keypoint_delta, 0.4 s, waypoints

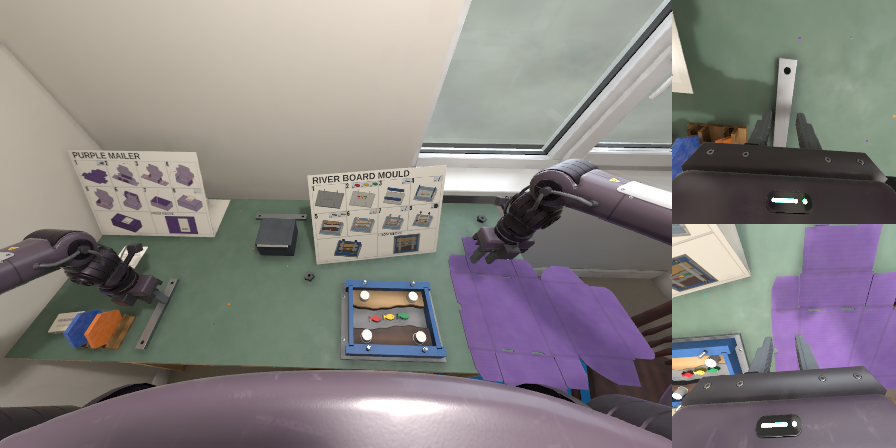R 410 556 307, 0 100 0, 100 0 -3, 32. L -522 649 225, 1 100 0, 100 -1 -2, 35. Base. Head 0 52. Camera 691, 0 79 61, 100 0 0

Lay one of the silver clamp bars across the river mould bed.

R500500500500500500500500500 L500528499497500499497499500
